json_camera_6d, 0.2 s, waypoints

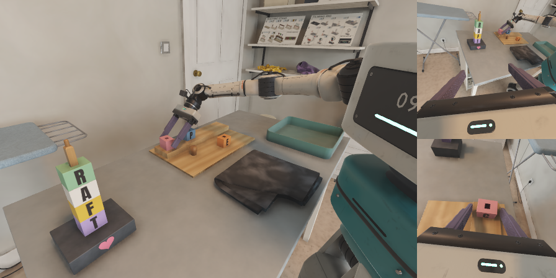R -171 9 869, -53 84 -12, -67 -33 66, 82. L -21 211 28, -28 8 96, 82 -50 29, 128. Base. Camera 1254, 2 -90 -44
{"right": {"position": [-0.171, 0.009, 0.869], "rotation": [-0.512, -0.432, -0.742, -0.673, -0.335, 0.659], "gripper": 0.082}, "left": {"position": [-0.021, 0.211, 0.028], "rotation": [-0.498, -0.864, -0.072, 0.820, -0.496, 0.285], "gripper": 0.128}, "base": [0.000, 0.000, 0.000]}

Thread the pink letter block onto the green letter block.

{"right": {"position": [-0.177, 0.017, 0.868], "rotation": [-0.512, -0.431, -0.743, -0.672, -0.337, 0.659], "gripper": 0.082}, "left": {"position": [-0.021, 0.211, 0.028], "rotation": [-0.498, -0.864, -0.072, 0.820, -0.496, 0.285], "gripper": 0.128}, "base": [0.000, 0.000, 0.000]}
